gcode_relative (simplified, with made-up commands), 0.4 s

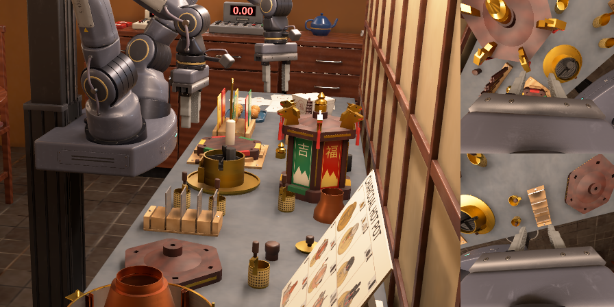R 292 -338 261, 0 0 -100, -18 -98 0, 44. L 460 46 274, 6 -9 -99, -83 -56 0, 46. Base. Camera 579 -1893 651, -12 95 -28, 99 13 4

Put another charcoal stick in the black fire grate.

T1 G91 G1 X-0.1 Y0.3 Z0.1
T2 G91 G1 X89.5 Y63.2 Z2.3 A-4.9 B-3.2 C-8.1 S45.9
